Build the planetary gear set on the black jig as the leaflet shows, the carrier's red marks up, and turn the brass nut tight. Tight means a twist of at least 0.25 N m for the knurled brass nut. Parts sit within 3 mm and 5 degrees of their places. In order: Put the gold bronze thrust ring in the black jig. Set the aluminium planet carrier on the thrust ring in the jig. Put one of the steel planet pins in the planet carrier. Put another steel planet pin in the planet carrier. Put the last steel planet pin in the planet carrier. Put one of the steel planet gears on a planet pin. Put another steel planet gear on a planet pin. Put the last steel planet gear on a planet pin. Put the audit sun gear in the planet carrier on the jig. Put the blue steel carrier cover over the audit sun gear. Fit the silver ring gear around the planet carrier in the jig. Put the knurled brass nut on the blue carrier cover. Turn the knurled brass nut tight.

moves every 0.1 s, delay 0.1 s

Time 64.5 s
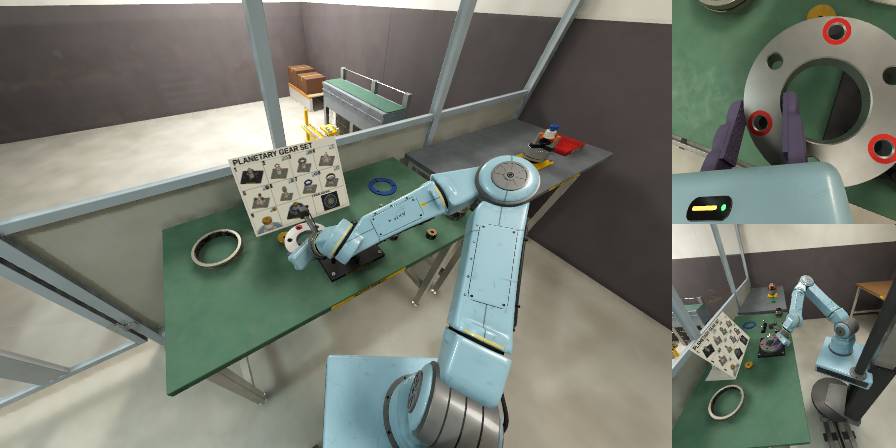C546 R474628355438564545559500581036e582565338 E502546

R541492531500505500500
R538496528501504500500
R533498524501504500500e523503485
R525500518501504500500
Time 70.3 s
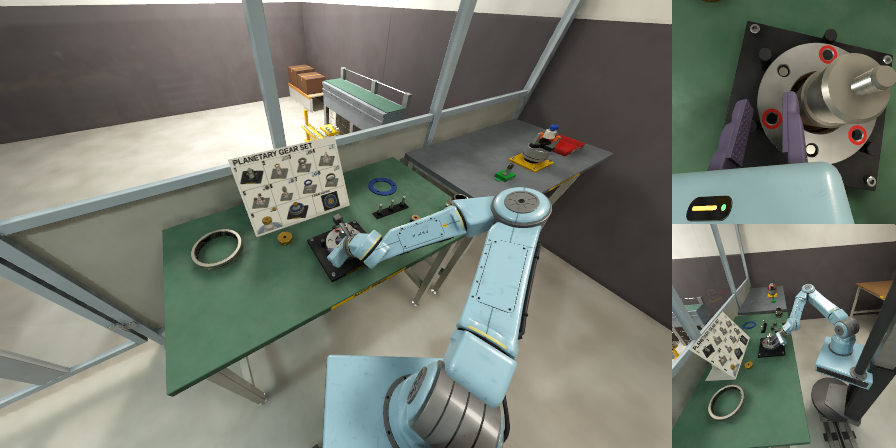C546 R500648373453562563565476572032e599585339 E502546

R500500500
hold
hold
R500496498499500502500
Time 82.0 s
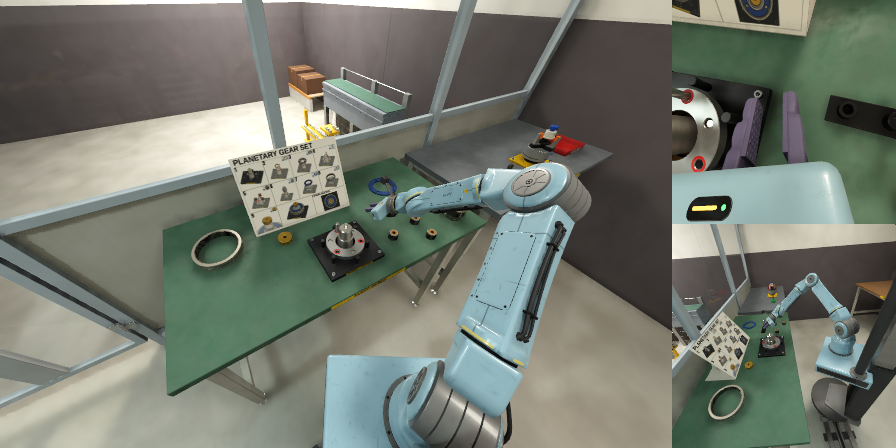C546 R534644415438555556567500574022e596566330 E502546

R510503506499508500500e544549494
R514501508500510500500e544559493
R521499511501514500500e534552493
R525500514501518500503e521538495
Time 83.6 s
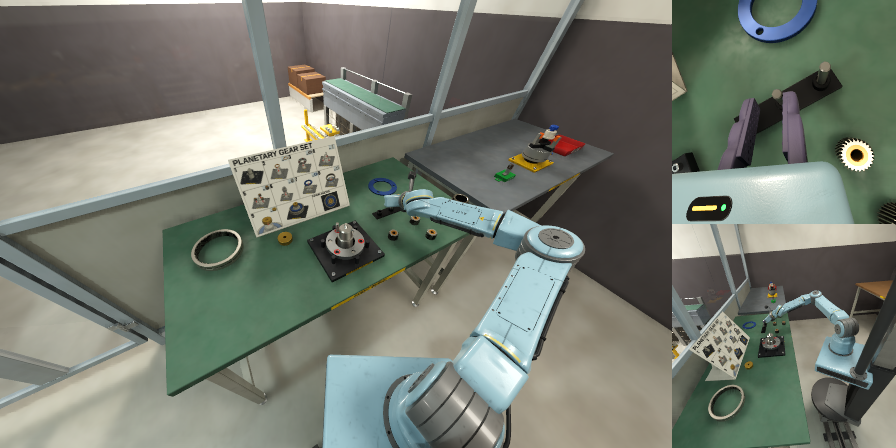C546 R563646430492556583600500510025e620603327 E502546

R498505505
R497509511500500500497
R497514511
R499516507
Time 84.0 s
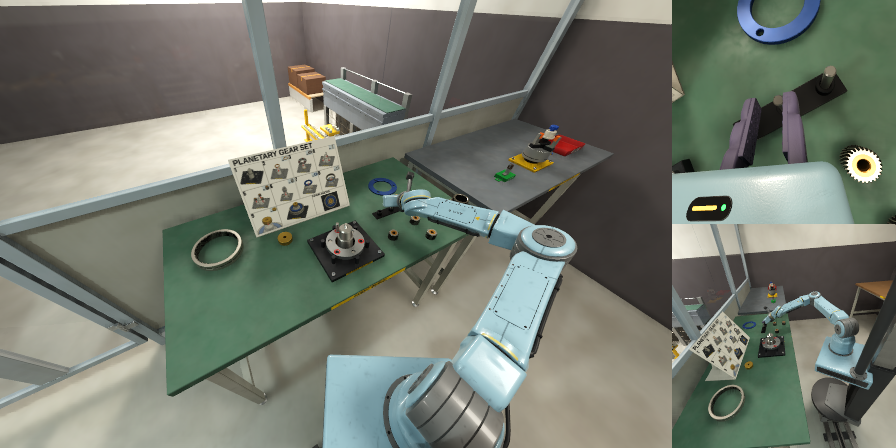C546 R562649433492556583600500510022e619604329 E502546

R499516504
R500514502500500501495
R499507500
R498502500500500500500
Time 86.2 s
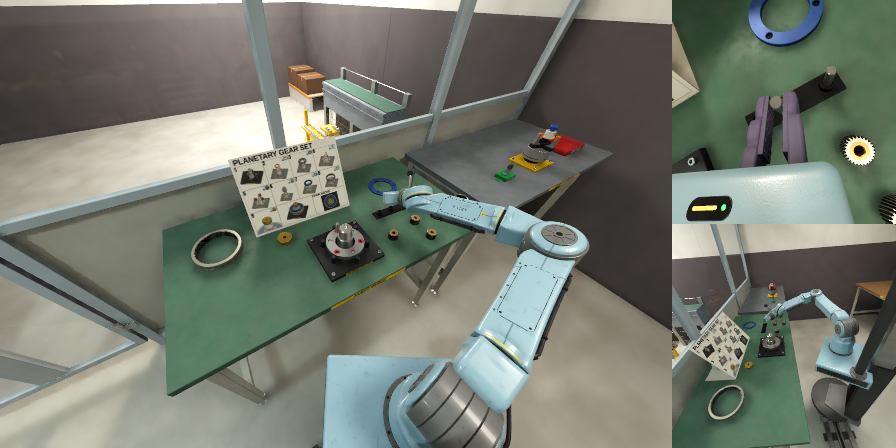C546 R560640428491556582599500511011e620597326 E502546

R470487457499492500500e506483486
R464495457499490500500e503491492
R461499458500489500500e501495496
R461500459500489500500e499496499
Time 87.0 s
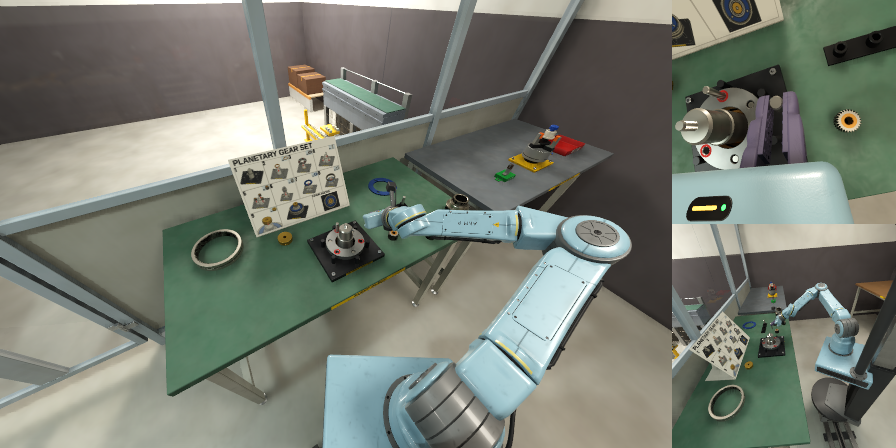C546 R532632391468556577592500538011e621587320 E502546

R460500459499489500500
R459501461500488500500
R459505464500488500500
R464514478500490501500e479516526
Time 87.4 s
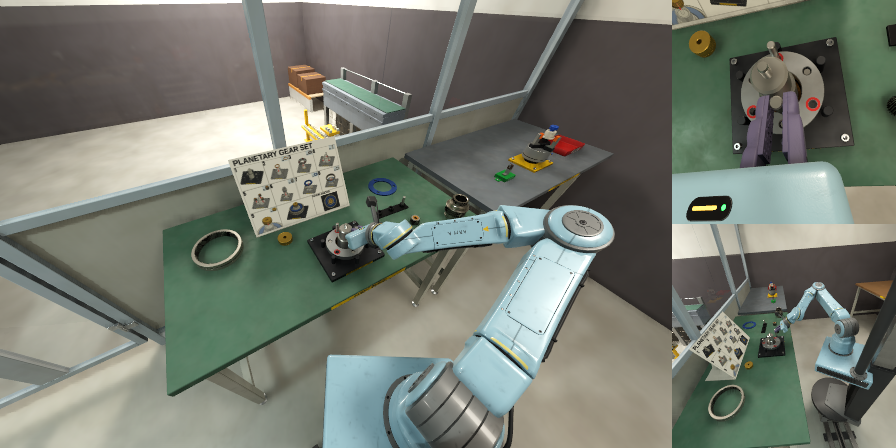C546 R514633373456556570584500553011e615585326 E502546

R470522494500492501500e481529527
R481522505e489527520
R491516508500498500500e494519511
R498508506e499510504
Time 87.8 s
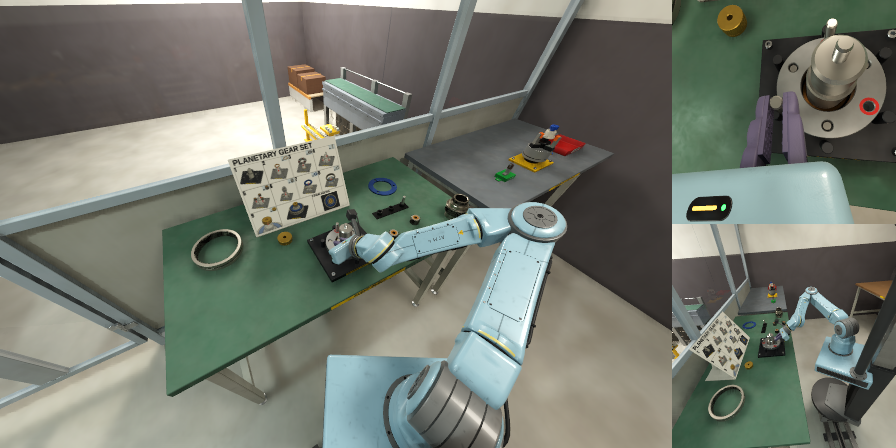C546 R501640368448556564578501563011e607593336 E502546

Re500504501
hold
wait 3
R500499500
hold
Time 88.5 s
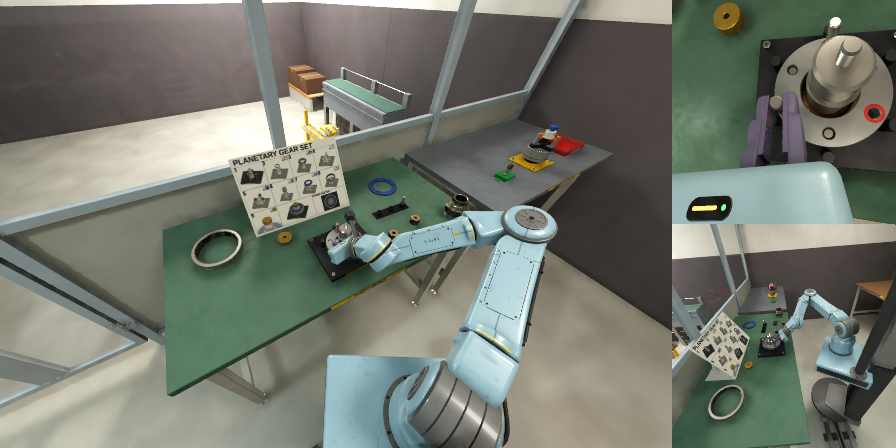C546 R500643369447556564577500563011e607596337 E502546

hold
hold
R500501501
R500503502
R500504502
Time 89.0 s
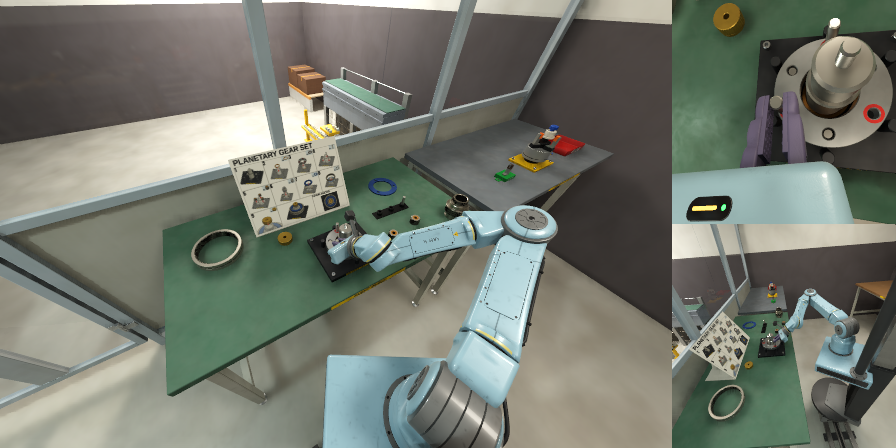C546 R500642370447556564577500563011e607596337 E502546

R500505501
R500506500
R500506500
R500505499
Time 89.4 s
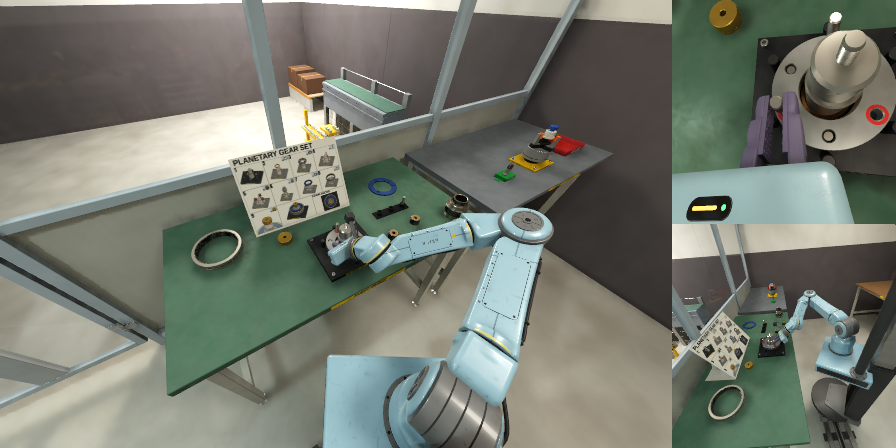C546 R500645370447556564577500563011e607598338 E502546

R500506500
R499507501
R500505500
R500505500
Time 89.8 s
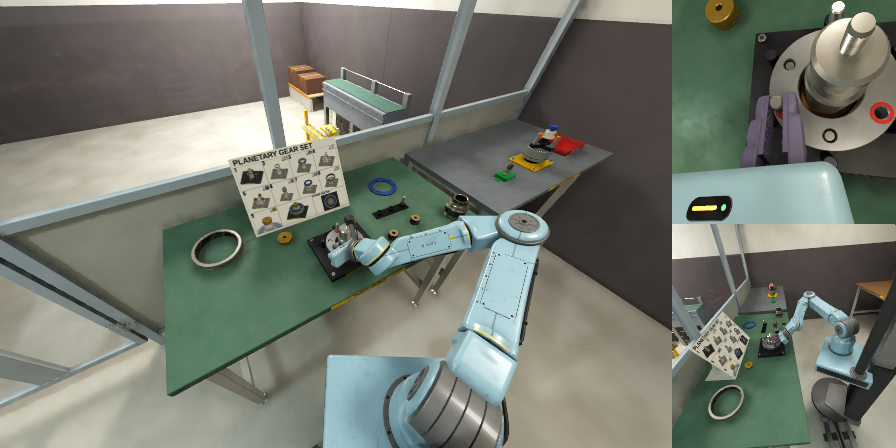C546 R500647370447556564577500563011e607601338 E502546

hold
hold
R500501501500500500510
R501501501500500500508
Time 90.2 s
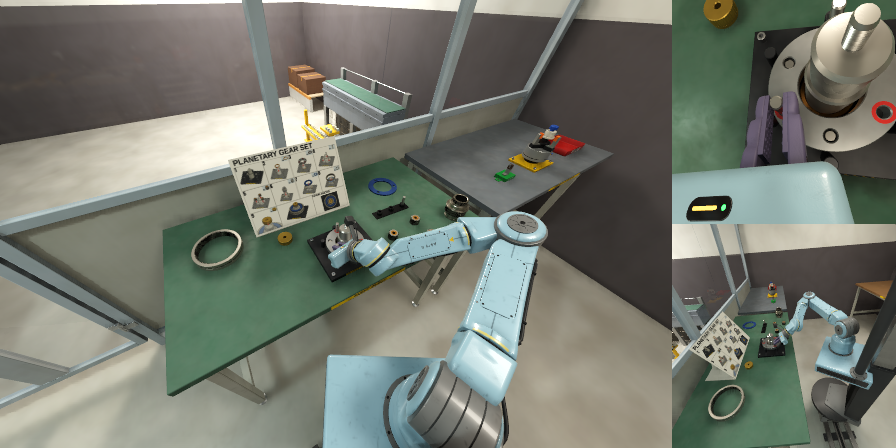C546 R500648370447556564577500563011e607602339 E502546

hold
hold
hold
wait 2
R501491499e502494497
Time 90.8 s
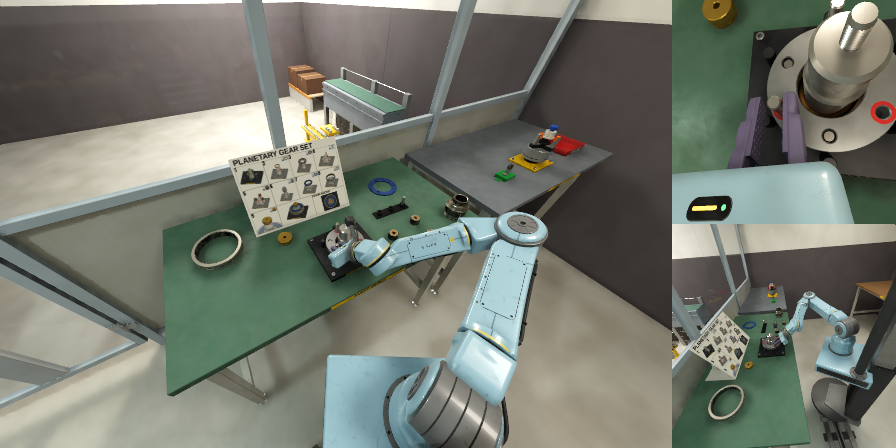C546 R501648370447556564577500563019e608602338 E502546

R504482497
R512478492499502500500
R521479491500505500503
R534487503500509500500e524485475
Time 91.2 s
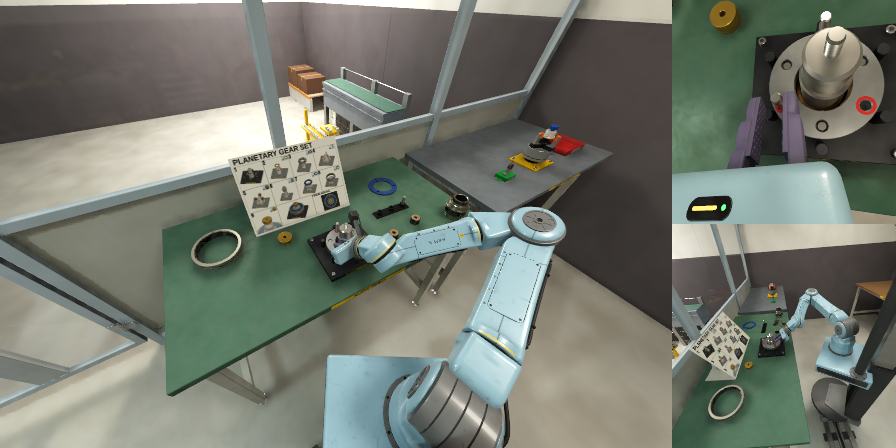C546 R504640368449556565579501562019e610595335 E502546

R545496520500511500500e530498471
R548500531500512500500e527502473
R544500535500511500500e520502478
R542500539500511500500e515502482
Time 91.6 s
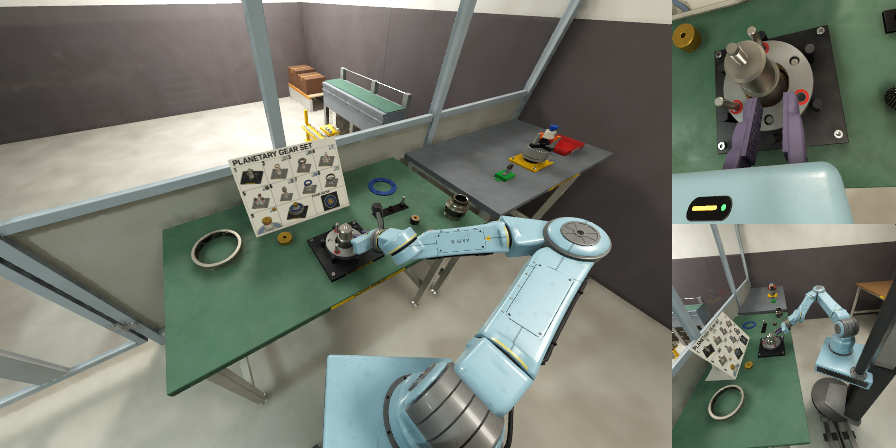C546 R523639377460556573588501548022e620592324 E502546

R543501539500511500500e512502485
R541501538500511500503e509502489
R541501539500511500500e506503493
R540502541500510499500e504504497
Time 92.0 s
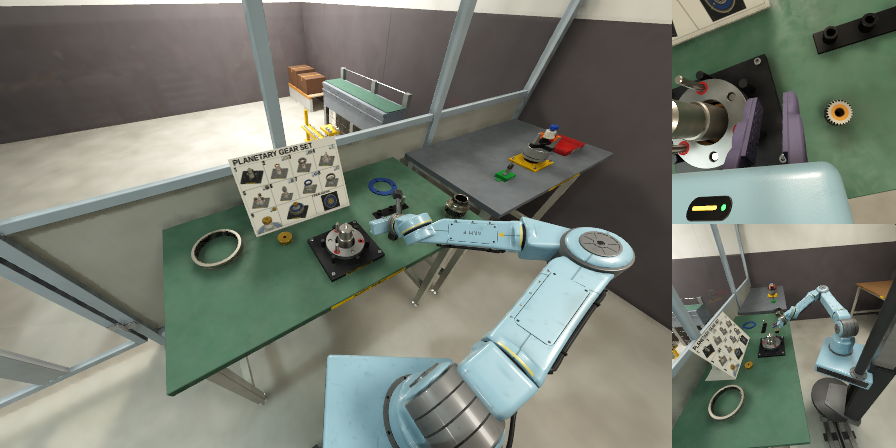C546 R542639394472556578594501533022e626593317 E502546

R539503541501510499500
R537505541501510500500
R535506542500509500500
R534508543500509500500e494508511
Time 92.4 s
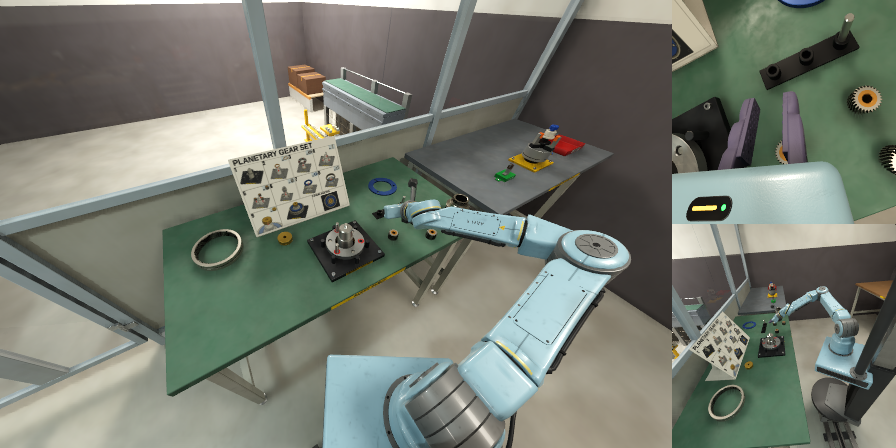C546 R558641412484556582598500519025e627595317 E502546

R533508543500509500500e493514514
R529509539500507500500
R524508535500506499500
R517506527501505499500
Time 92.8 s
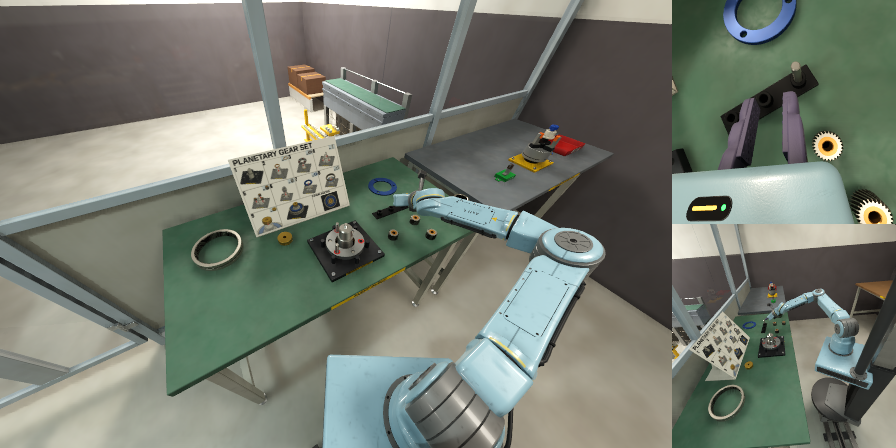C546 R571644428493556582600501508025e623599322 E502546

R510505518501503500500
R505503508
R501500502
hold
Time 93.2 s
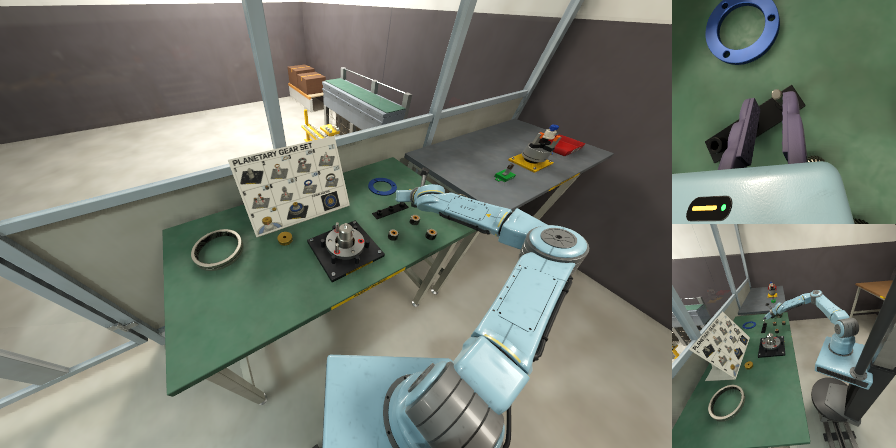C546 R577646437497556583600500503025e621601326 E502546

R499500500
hold
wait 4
R499505505
R498509511499501500497
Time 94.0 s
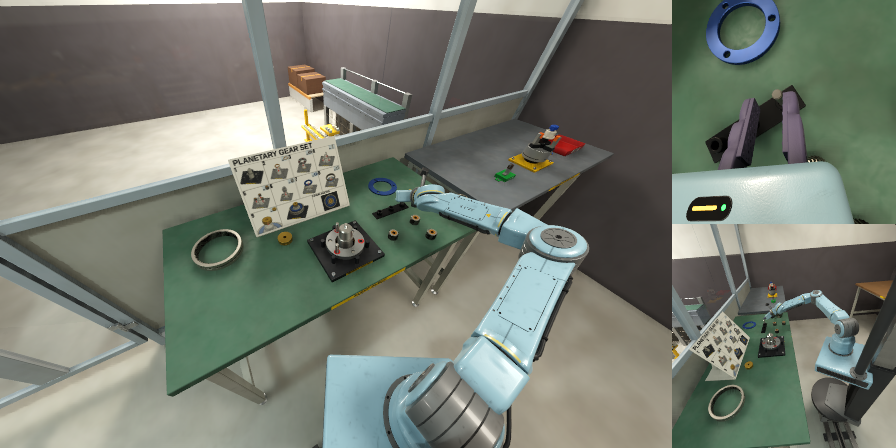C546 R576646437497556583600500503025e620601326 E502546

R497514511499501500497
R498516507e497516506
R500516504
R499513502
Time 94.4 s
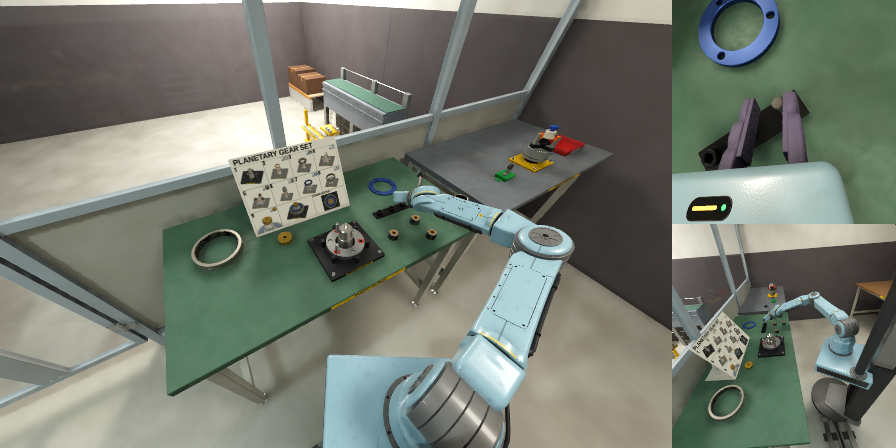C546 R576651440498556583600500502025e618606330 E502546

R498508500500500500493
R498502500
R498500500
hold
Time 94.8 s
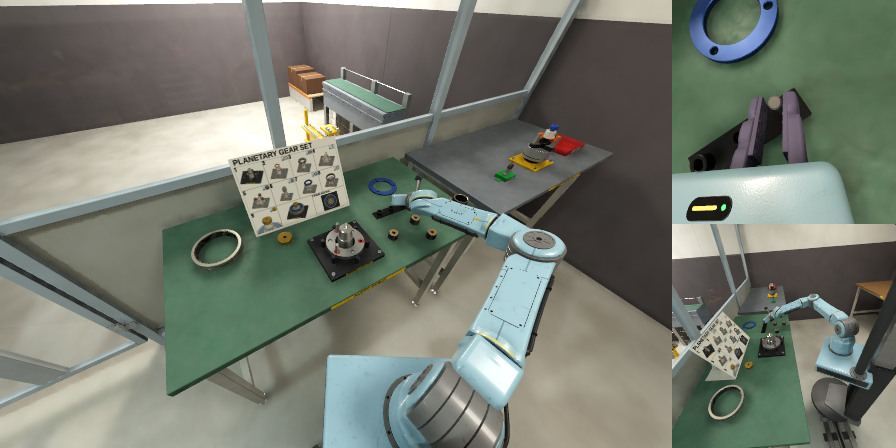C546 R575655441498556583600500502017e618609331 E502546

hold
R500500500500500500483
hold
hold
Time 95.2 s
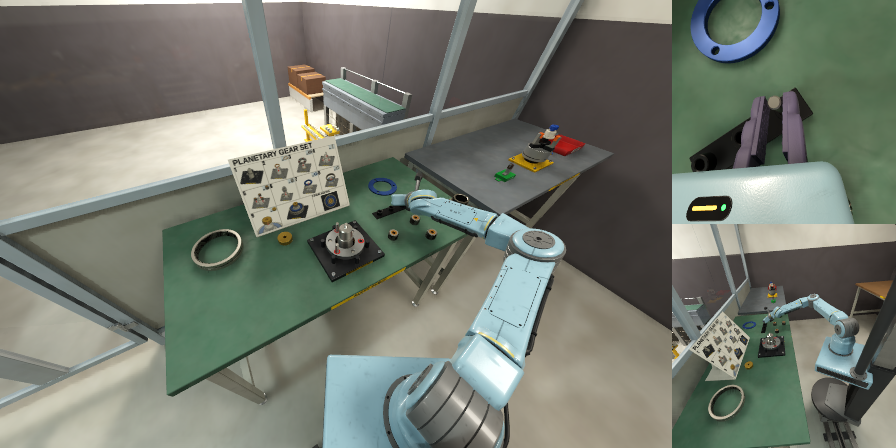C546 R575655441498556583600500502012e618609331 E502546

hold
hold
hold
R500491500
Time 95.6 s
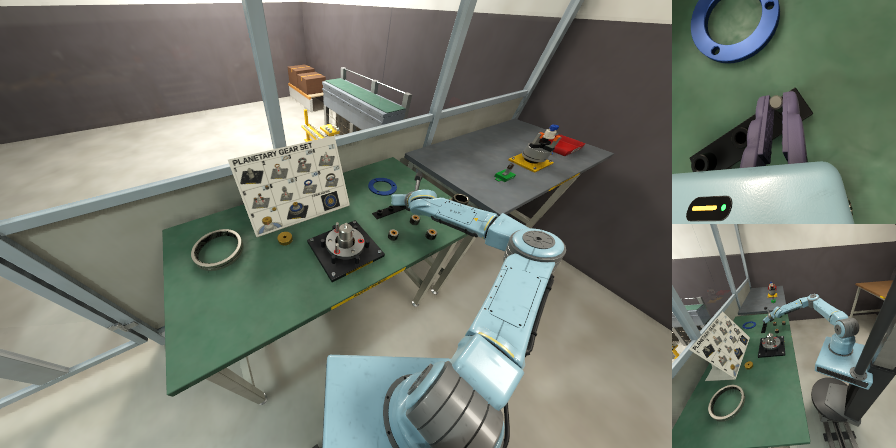C546 R575655441498556583600500502010e618609331 E502546

R500481500
R499470499e499479497
R497463496500499500500
R491459489500498500500
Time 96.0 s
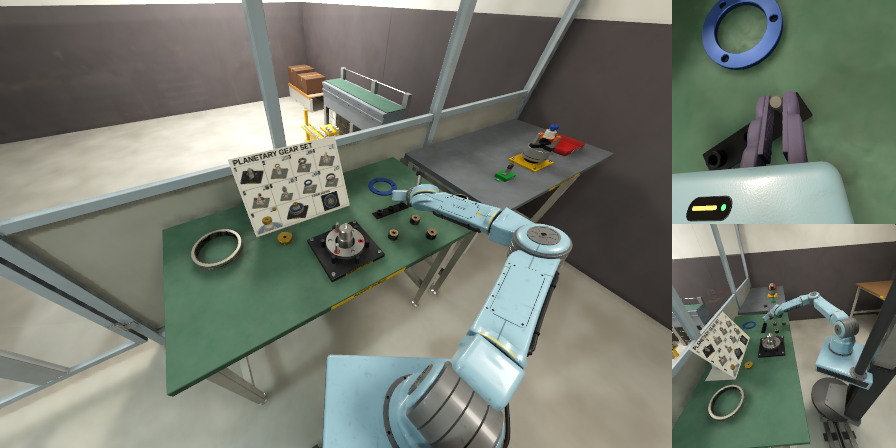C546 R574648441498556583600500502010e617603330 E502546

R483461481500496500500
R474476471500494500500e505479487
R467492463500493500500e508490487
R464499459500492500500e508493488
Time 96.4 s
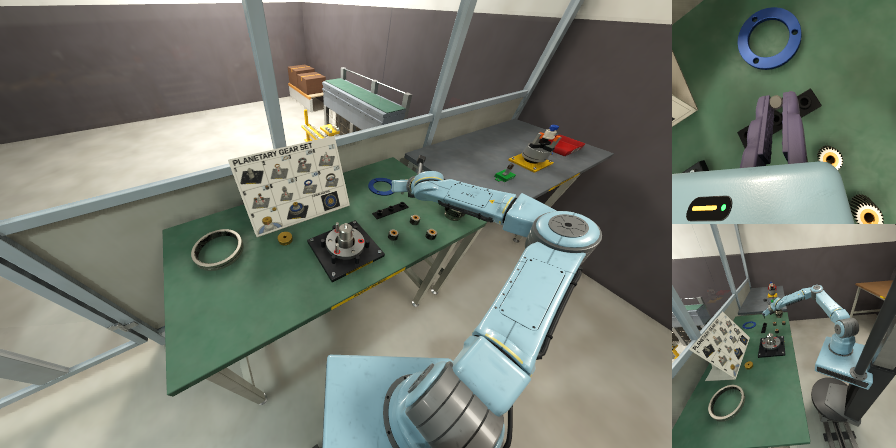C546 R569633435495556583600500507010e618590325 E502546

R463500458500492500500e506493490
R464500459500492500500e504495493
R464502459499492500500e502495495
R463504458499492500500e501498498
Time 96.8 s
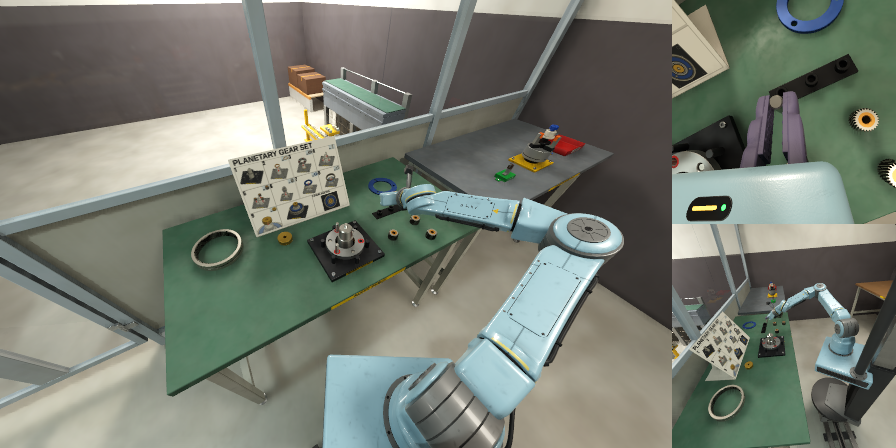C546 R552632415484556581598500520010e621587321 E502546

R463506459500492500500e499502502
R464510460500492501500e498505505
R465513461500492501500e495508509
R469515465500493500500e495511511
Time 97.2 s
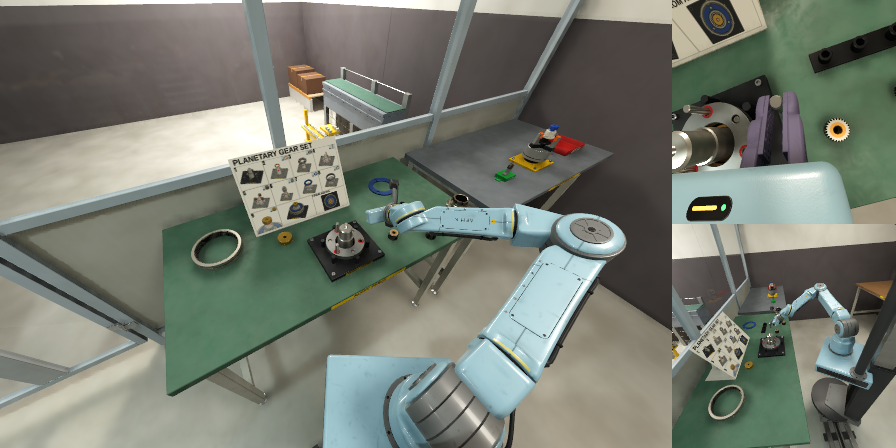C546 R536635397474556579595500531010e620588321 E502546

R474515470500494500500e493512512
R480512478499495500500e494510510
R487509485499497500500
R494505493
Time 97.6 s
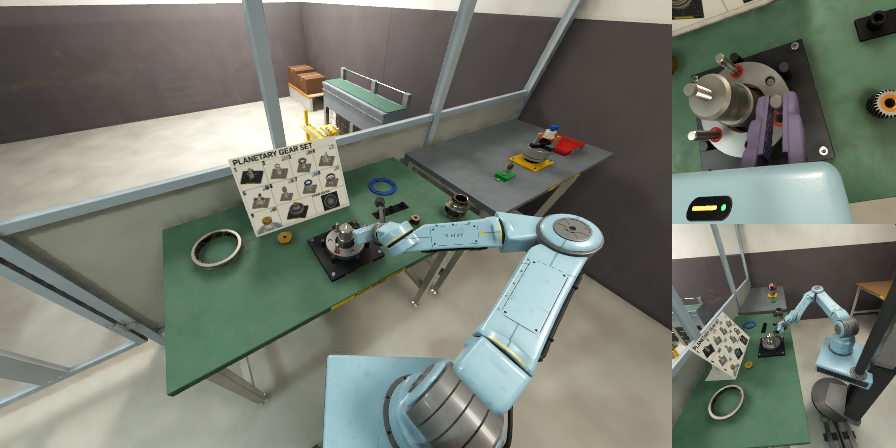C546 R525640384467556576592500539010e618592326 E502546

hold
R500500500
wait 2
R501501500501500500500
R501503500
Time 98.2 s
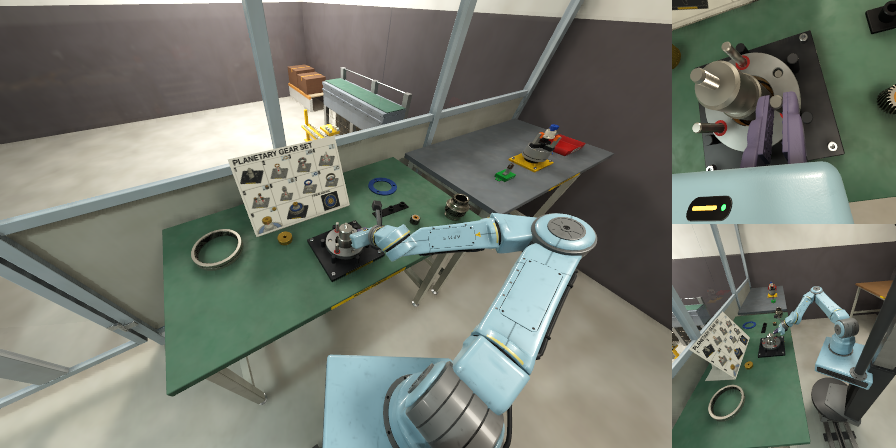C546 R522642382466557575591500541010e617593327 E502546

R500505500
R500506500
R500506500
R500505500
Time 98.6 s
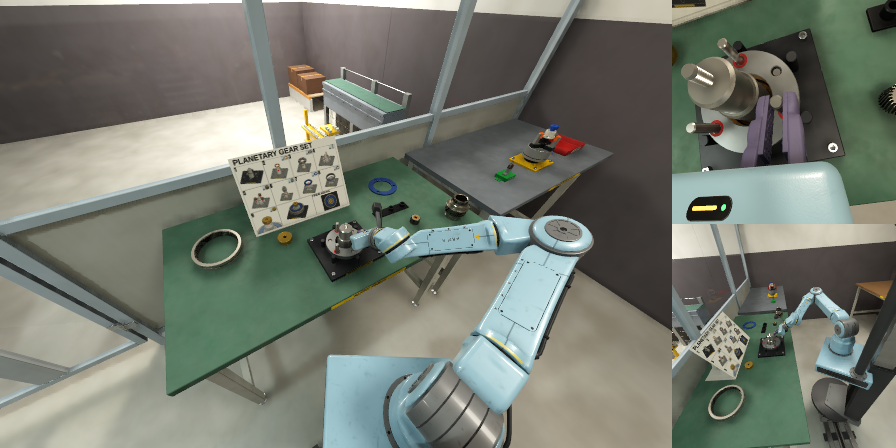C546 R523644382466556576591500541010e618595327 E502546

R500505500
R500506500
R500506500
R500505500
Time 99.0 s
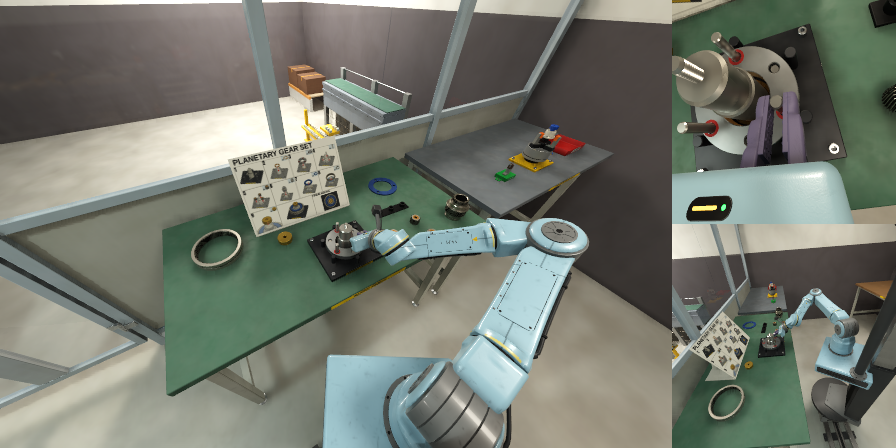C546 R523646382466556576591500541010e618598328 E502546

R500503500
hold
hold
R501501500500500500510
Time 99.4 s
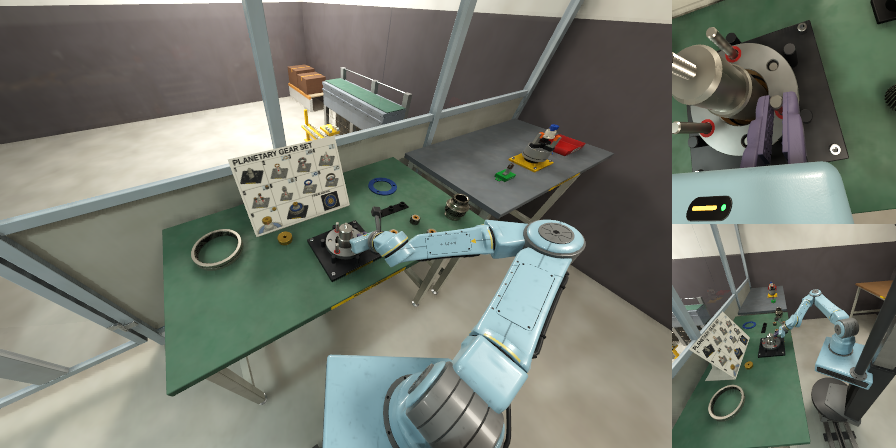C546 R523648382466556576591500541010e618599329 E502546

R501501500500500500508
hold
hold
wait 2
R501492499
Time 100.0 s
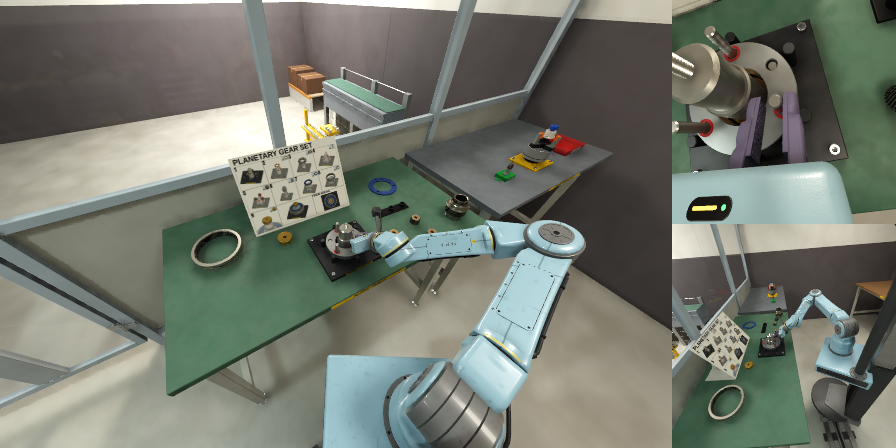C546 R523648382466556576591500541019e618599328 E502546

R503483498500500500505
R508475499497501499500e502468487
R514472501493503497510e500454481
R520475504490505496500
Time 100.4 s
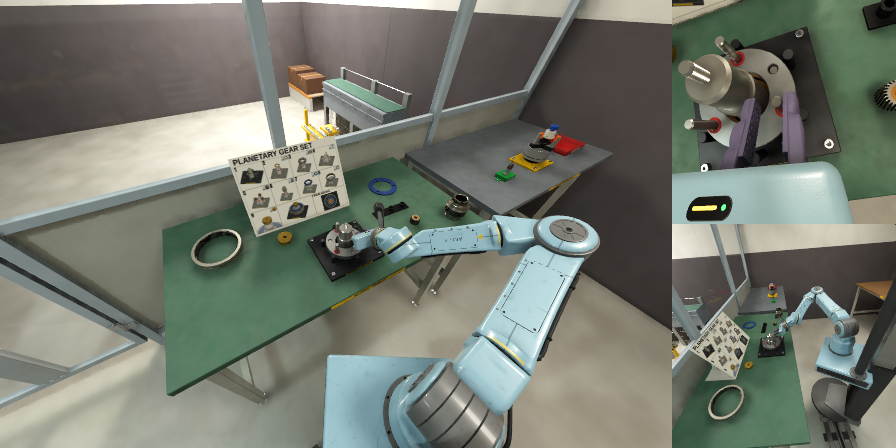C546 R525642381467557575592500540024e619591325 E502546

R525481506487506495505
R527496508485506495500
R527510507485506495503e492479492
R527518508485507495500e495492499
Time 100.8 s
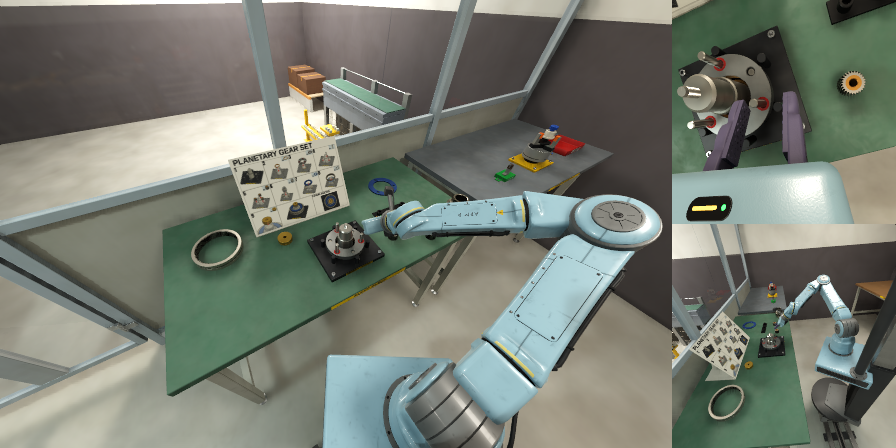C546 R535634384477572565594500533035e616570316 E502546

R527520507485507495503
R527521506485506496500
R526521506485506497504e497503506
R527521507485507497500e498507509
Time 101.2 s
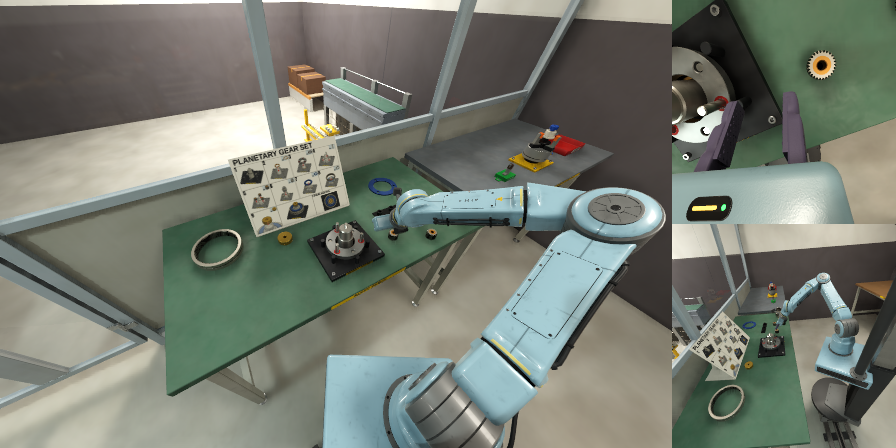C546 R547643387488586549597500524041e613568316 E502546

R526520507485506497500e498509510
R523517505487505497500e498509509
R519515504489505498503e498509508
R514511503491504499500e499507507
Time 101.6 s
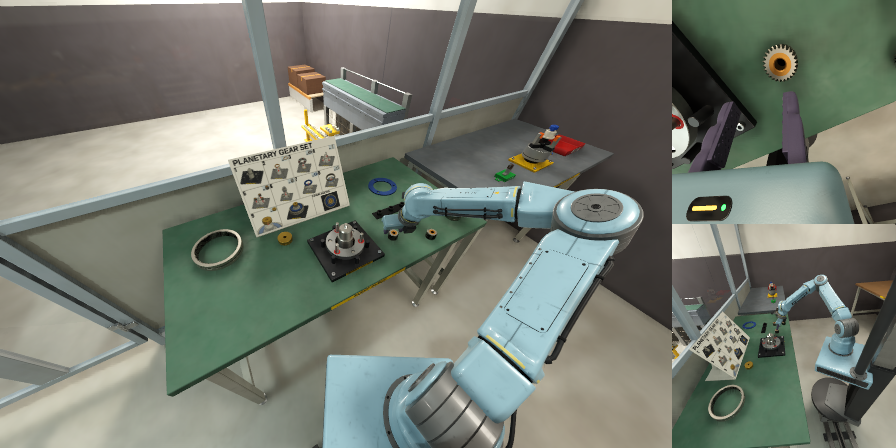C546 R557652389495595530599500515045e613572320 E502546

R510507502494503499500e499505505
R505504501
hold
hold
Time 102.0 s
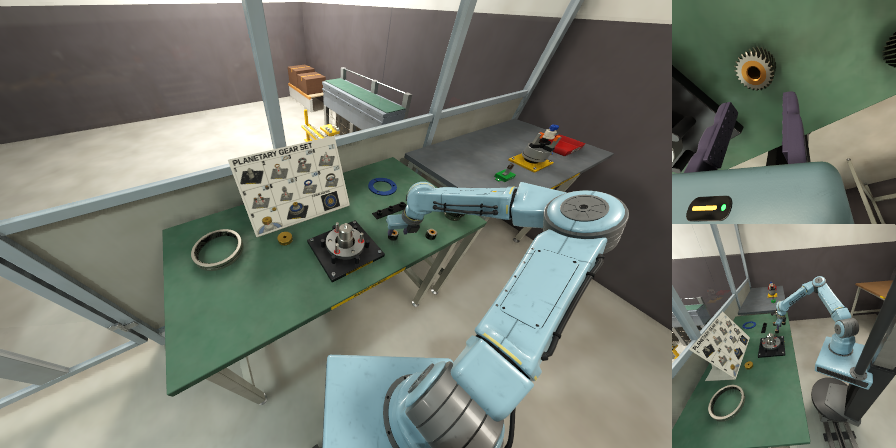C546 R562655390498598521599500510048e612574322 E502546

R498503506
R496507511500500500497
R495512513
R496514512
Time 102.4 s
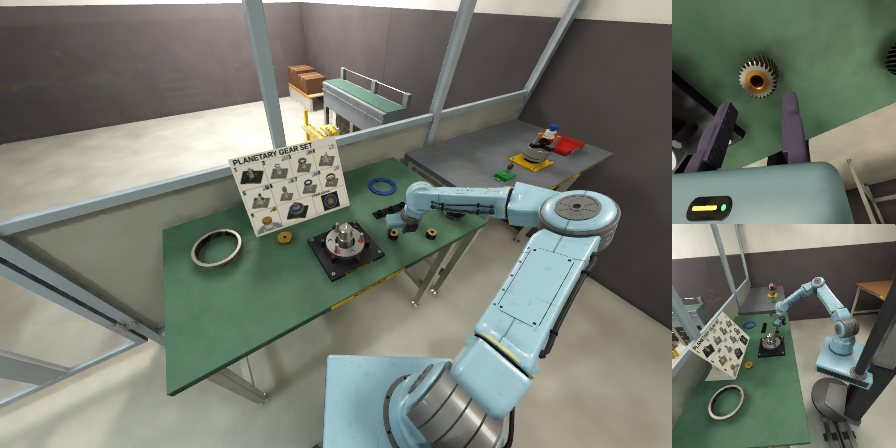C546 R561657393498598521599500510047e611576324 E502546

R498514508
R499512503500500500496
R499507500
R497502500
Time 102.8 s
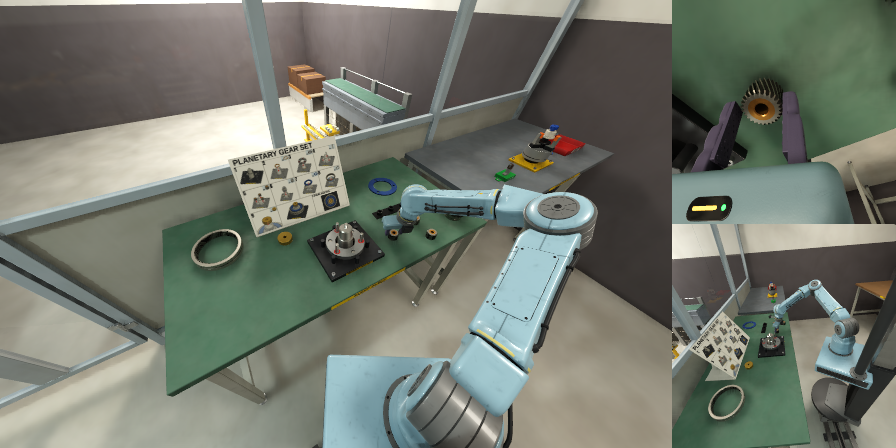C546 R560663396498598521599500510041e610580328 E502546

R497500500
Re502503500
hold
R500500500500500500460
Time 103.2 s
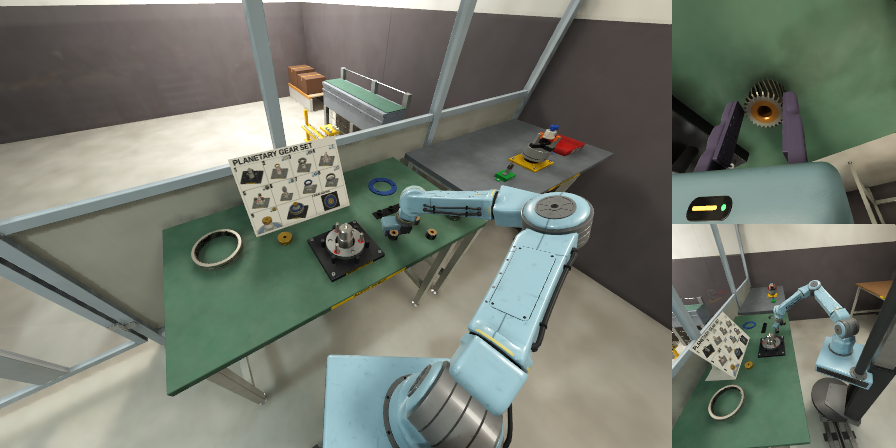C546 R559663396498598521599500510041e610581329 E502546

hold
hold
hold
hold
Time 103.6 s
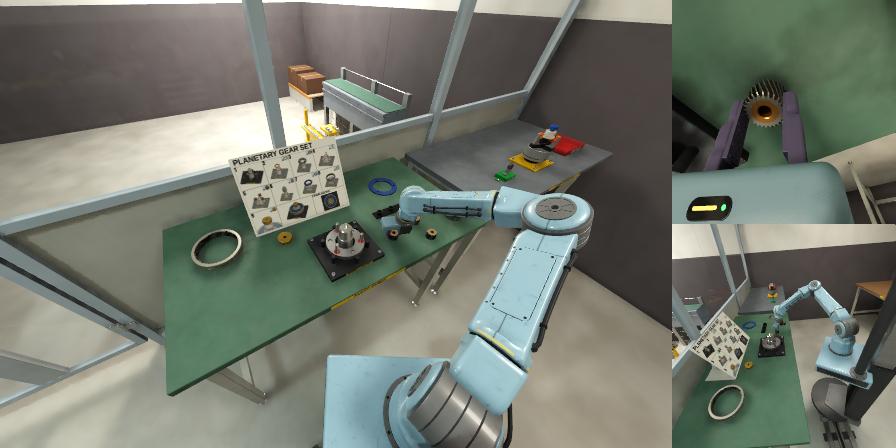C546 R559663396498598521599500510034e610581329 E502546

hold
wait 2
R498492500500499500500
R494484500500498500500
R482478500500494500500
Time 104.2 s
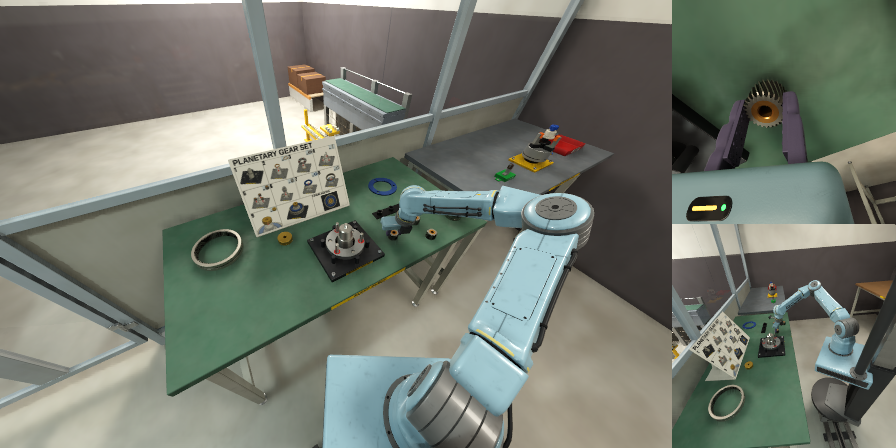C546 R559662396498598521599500511034e609580328 E502546

R469475500500489500500e486489506
R460472500500486500500e482491509
R456471501500485500500e479491511
R454471501500485500500e476491512
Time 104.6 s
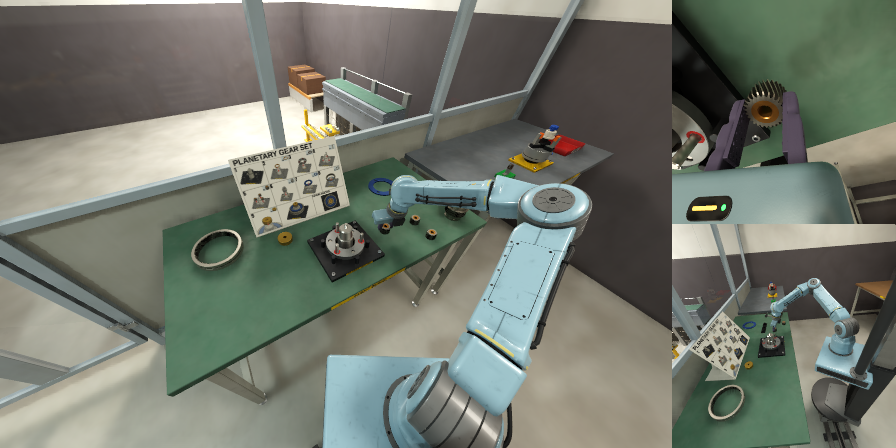C546 R549653396496598520597500522034e604575330 E502546

R454472501500485500500e475491512
R455472500500484500500e475493512
R454471500500484501500e473494512
R453473500500484501500e471495513
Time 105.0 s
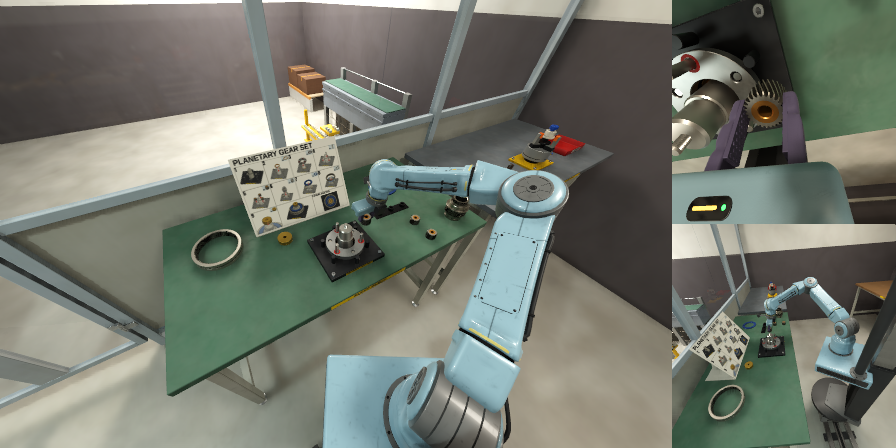C546 R527639396491598519588499547034e593571336 E502546

R455478501500485500500e471498514
R461495501500487500500e475506515
R470513500500490500500e482514515
R483519500500494500500e491516512
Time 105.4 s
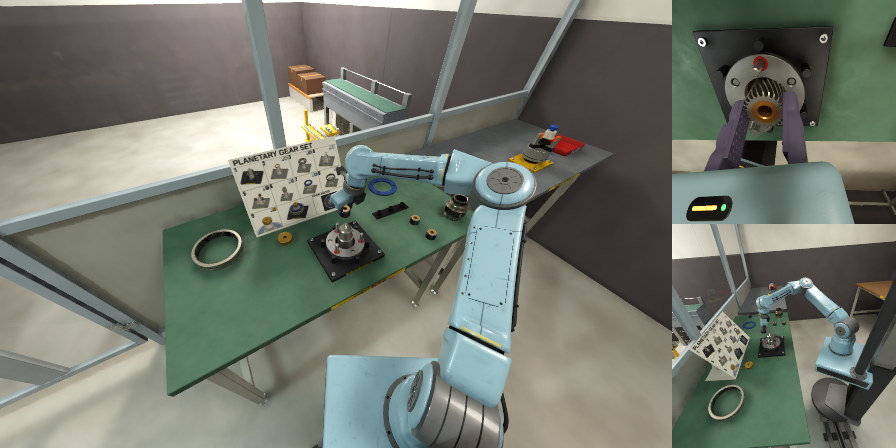C546 R508631397486598516575500566034e581571342 E502546

R493516500e498512507
R499509500e500505503
hold
hold
